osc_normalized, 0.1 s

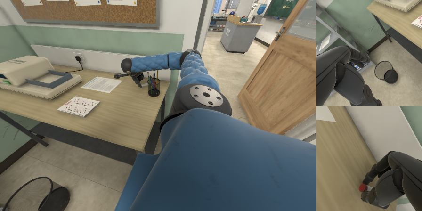R 429 -671 47, -20 -17 -96, 33 -94 10, 4, tips 15 30 124, 24 57 125, 6 45 63, -13 42 57. L 496 -47 238, 0 0 -100, -100 0 0, 96, tips 17 13 122, 29 -106 123, 6 -107 125, -18 -107 121. Camera 130 -82 443, 20 -71 -68, -96 -28 0

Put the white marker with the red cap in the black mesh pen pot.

[0.009, -0.010, 0.116, 0.034, -0.097, -0.031, 1.00, 0.000, 0.000, 0.000, 0.000, 0.000, 0.000, 0.000, -0.005, 0.011, 0.000, 0.000, 0.000, 0.000, 0.000, 0.000, 0.000, 0.000, 0.000, -1.00, 0.000, 0.000, 0.000, 0.000, 0.000, 0.000, 0.000, 0.000, 0.000, 0.000, 0.000, 0.000]
